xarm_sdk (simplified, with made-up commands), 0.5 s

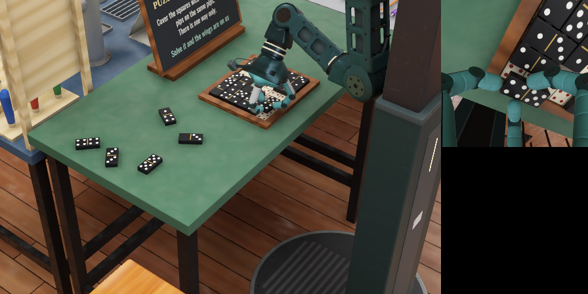R 266 35 36, 3 0 -100, 0 -100 0, 34, tips 0 -25 136, 22 13 137, -22 13 137. Base. Camera -582 1295 1168, 48 -60 -64, -79 -62 0
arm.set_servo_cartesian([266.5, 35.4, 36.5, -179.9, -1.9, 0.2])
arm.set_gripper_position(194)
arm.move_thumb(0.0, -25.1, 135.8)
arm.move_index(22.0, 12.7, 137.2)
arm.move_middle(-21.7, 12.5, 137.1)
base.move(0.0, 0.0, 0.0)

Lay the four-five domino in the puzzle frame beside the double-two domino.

arm.set_servo_cartesian([266.8, 36.6, 29.9, -182.5, -1.8, 1.4])
arm.set_gripper_position(106)
arm.move_thumb(0.0, -24.8, 135.6)
arm.move_index(18.8, 10.6, 135.2)
arm.move_middle(-18.1, 10.5, 135.9)
base.move(0.1, 0.0, 0.0)
